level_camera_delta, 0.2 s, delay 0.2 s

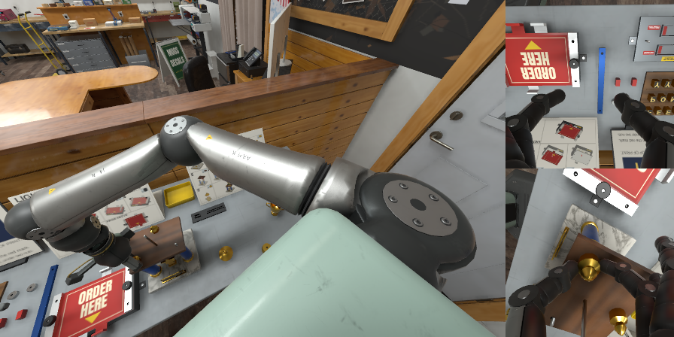R -373 593 135, 0 100 -1, -85 1 53, 21, tips 0 -21 145, 23 78 145, 0 18 146, -23 78 145. L -674 526 -39, 0 100 0, -94 0 -34, 55, tips 0 37 144, 23 -102 129, 0 -36 147, -23 -103 129. Base. Camera 787, 0 75 66, 100 0 0

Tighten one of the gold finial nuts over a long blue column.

R499499499500442501502t500499500i500500500m500501500r500500500 L500500500500500500501t500500500i500501500m500500500r500501500
